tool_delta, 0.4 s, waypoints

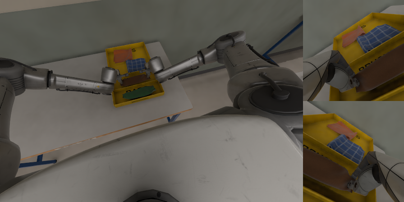R -30 628 527, -7 100 -3, -24 1 97, 0, tips 17 39 134, 18 54 135, 7 49 68, -11 46 60. L -231 628 467, 7 100 1, 34 -1 -94, 0, tips 17 -41 135, 18 -55 135, 7 -48 68, -11 -47 60. Base. Camera 1462, 0 90 43, 100 0 0

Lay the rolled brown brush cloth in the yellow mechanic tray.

R500501509504499500500t506543477i509460473m500500500r500500500 L500498509496499500501t507455474i510542472m500500500r500500500 B500500500
